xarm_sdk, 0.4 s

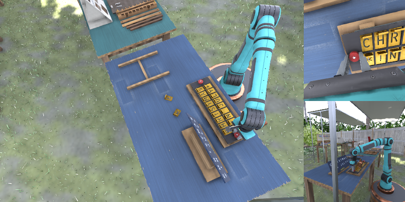R 543 357 902, 0 0 -100, -24 -97 0, 28. Base. Camera 1034 403 1918, -22 -44 -87, -80 59 -10
arm.set_servo_cartesian([543.1, 356.7, 902.1, 179.9, -0.2, -13.8])
arm.set_gripper_position(218)
base.move(0.0, 0.0, 0.0)

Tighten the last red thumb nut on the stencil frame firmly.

arm.set_servo_cartesian([542.6, 356.4, 901.5, 179.8, -0.2, -69.8])
arm.set_gripper_position(1)
base.move(0.1, 0.0, 0.0)
